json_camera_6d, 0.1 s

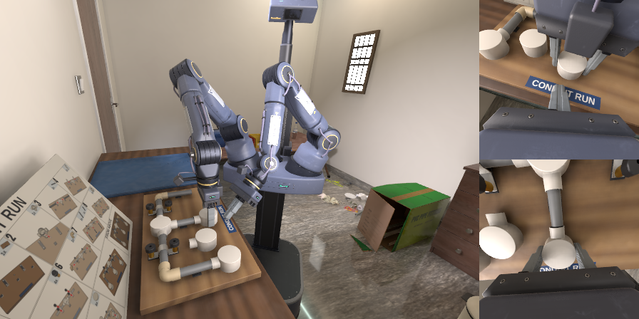R -103 189 713, -4 93 36, -36 -35 86, 59. L -39 188 732, -62 78 -13, -57 -33 75, 0. Base. Camera 478, 4 -93 -36
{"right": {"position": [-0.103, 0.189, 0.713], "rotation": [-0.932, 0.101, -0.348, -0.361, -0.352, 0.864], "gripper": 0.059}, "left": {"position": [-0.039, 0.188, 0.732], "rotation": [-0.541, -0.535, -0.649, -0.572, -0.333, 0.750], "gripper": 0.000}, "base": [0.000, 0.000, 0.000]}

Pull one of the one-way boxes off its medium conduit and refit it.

{"right": {"position": [-0.110, 0.192, 0.711], "rotation": [-0.932, 0.101, -0.349, -0.362, -0.352, 0.863], "gripper": 0.049}, "left": {"position": [-0.036, 0.203, 0.740], "rotation": [-0.569, -0.502, -0.651, -0.572, -0.327, 0.752], "gripper": 0.000}, "base": [0.000, 0.000, 0.000]}
